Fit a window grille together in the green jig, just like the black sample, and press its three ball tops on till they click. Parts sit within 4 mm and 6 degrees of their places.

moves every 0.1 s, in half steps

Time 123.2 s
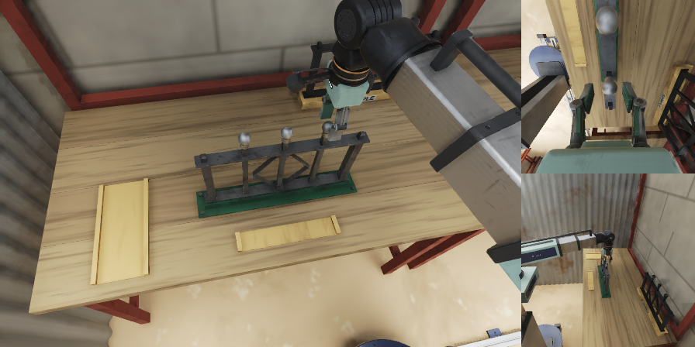C559 R541622351500600500482500598048e552568329

R512456433
R517470407
R521484386
R523490380
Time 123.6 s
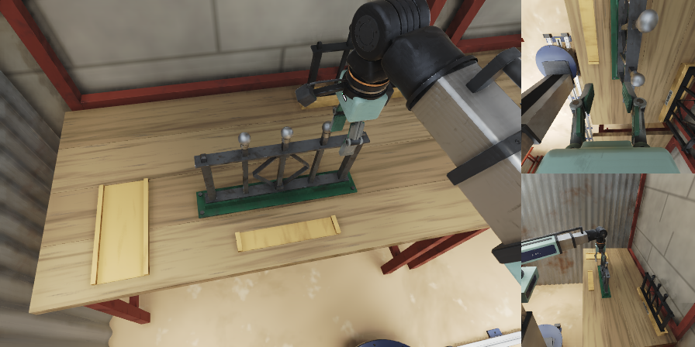C559 R543616335500600501482499598048e554564316

R522492382
R519492390
R515494415
R512496440
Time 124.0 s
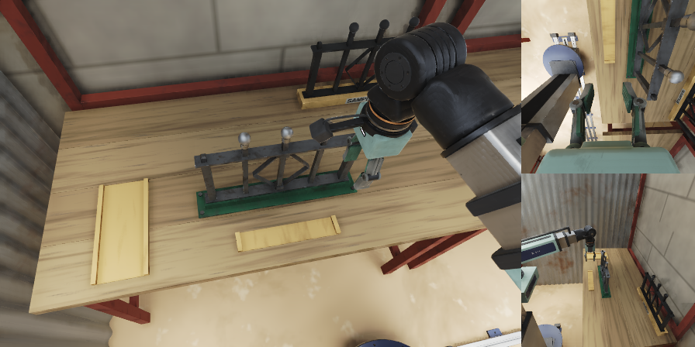C559 R547615318500600501482499598048e559563298

R506498469
hold
hold
hold
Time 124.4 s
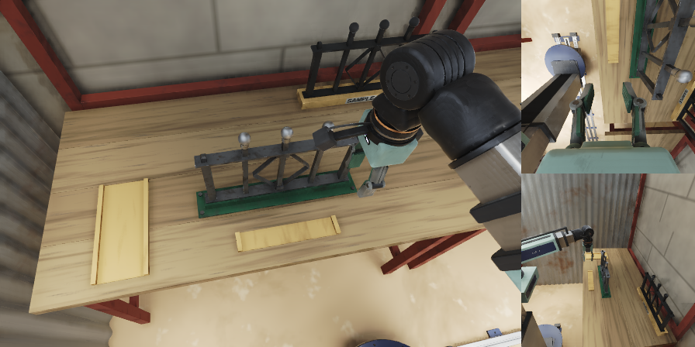C559 R547615315500600501482499598048e560563294

hold
hold
hold
hold
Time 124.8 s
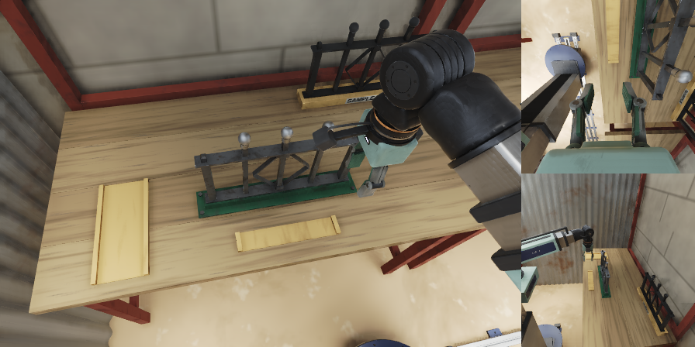C559 R547615315500600500482500598048e560563294

hold
